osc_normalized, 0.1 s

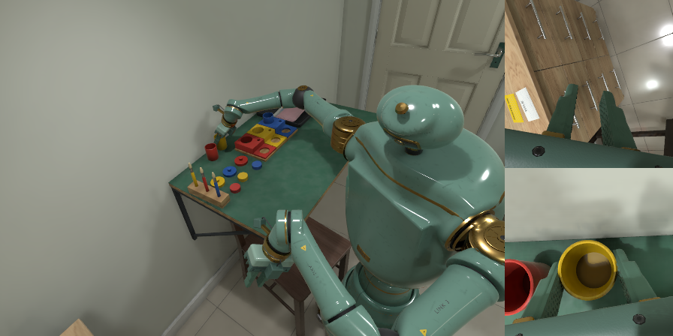R 383 -764 1008, 36 -41 -84, -76 -65 0, 53. L 516 6 1068, 50 -6 -86, -86 11 -50, 25. Base. Camera 590 390 1782, -22 -73 -65, -92 38 -12

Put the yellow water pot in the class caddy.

[-0.009, 0.004, 0.054, 0.000, 0.000, 0.000, 0.22, 0.000, 0.000, 0.000, 0.000, 0.000, 0.000, 0.54, 0.000, 0.000, 0.000]
